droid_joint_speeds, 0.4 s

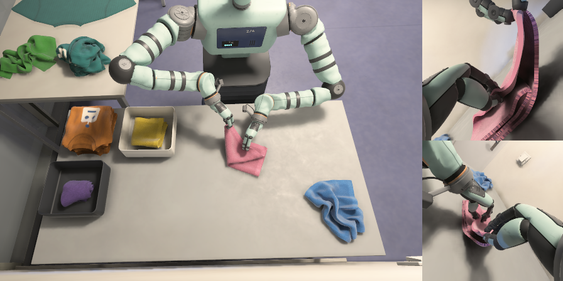R joints 98 62 -102 143 34 -68 114, 415 -61 861, 20 15 -97, 78 57 24, 0, tips 14 35 103, 19 48 105, 3 47 104. L joints 51 41 -70 120 -2 -73 101, 495 12 798, 54 -24 -81, -73 34 -59, 1, tips 13 -32 104, 19 -46 105, 3 -44 104. Torso joints 175. Base. Camera 926 -114 1797, -42 -2 -91, 2 100 -3

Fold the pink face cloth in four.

[0.04, -0.03, 0.02, -0.02, 0.07, -0.01, 0.00, 1.00, 0.000, 0.000, 0.000, 0.000, 0.000, 0.000, 0.000, 0.000, 0.000, 0.15, 0.17, -0.03, 0.02, 0.15, 0.31, -0.12, 1.00, 0.000, 0.000, 0.000, 0.000, 0.000, 0.000, 0.000, 0.000, 0.000, 0.000, 0.000, 0.000, 0.000]
